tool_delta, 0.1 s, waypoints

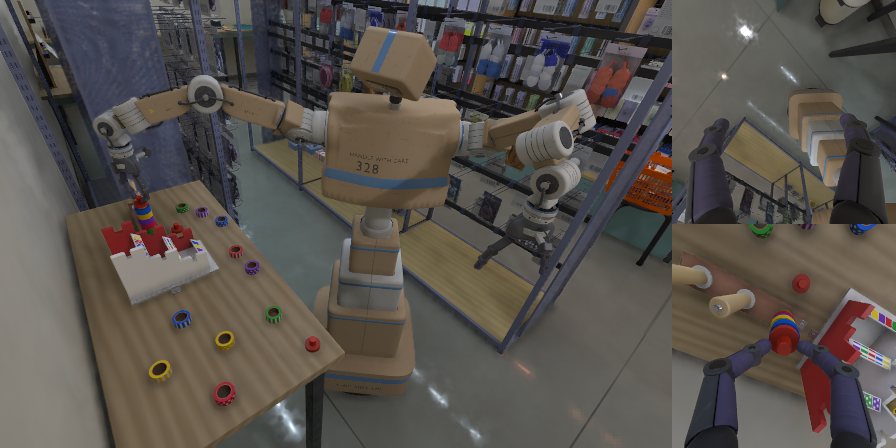R -597 603 906, 1 100 0, 88 0 -47, 29, tips 0 -23 146, 0 23 147. L 437 537 572, 0 100 0, -100 0 8, 126, tips 0 75 146, 0 -74 147. Base. Camera 772, 3 60 80, 100 -5 0

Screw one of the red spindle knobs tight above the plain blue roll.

R500500500500499469499t500500499i500500500 L500500501500500500500 B500500500
